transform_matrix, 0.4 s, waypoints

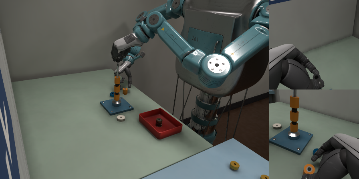R 389 -234 41, 0 50 -87, 100 1 0, 21, tips 15 22 124, 15 72 125, 6 43 74. L 492 -122 238, 1 -50 -87, -100 -1 0, 4, tips 15 -33 124, 16 -59 125, 7 -45 64. Base. Camera 892 663 514, -48 -76 -43, -86 51 6
right matrix: -0.008 1.000 -0.003 0.389 0.867 0.008 0.498 -0.234 0.498 0.001 -0.867 0.041; gripper: 0.021; thumb: 0.015 0.022 0.124; index: 0.015 0.072 0.125; middle: 0.006 0.043 0.074
left matrix: 0.009 -1.000 0.005 0.492 -0.866 -0.010 -0.499 -0.122 0.499 0.000 -0.866 0.238; gripper: 0.004; thumb: 0.015 -0.033 0.124; index: 0.016 -0.059 0.125; middle: 0.007 -0.045 0.064
base: 0.000 0.000 0.000

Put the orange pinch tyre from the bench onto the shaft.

right matrix: -0.008 1.000 -0.004 0.389 0.867 0.009 0.498 -0.234 0.498 0.001 -0.867 0.022; gripper: 0.008; thumb: 0.015 0.030 0.124; index: 0.015 0.063 0.125; middle: 0.006 0.043 0.075
left matrix: 0.009 -1.000 0.005 0.493 -0.866 -0.011 -0.499 -0.124 0.499 0.000 -0.867 0.234; gripper: 0.000; thumb: 0.017 -0.045 0.120; index: 0.017 -0.047 0.121; middle: 0.007 -0.045 0.063
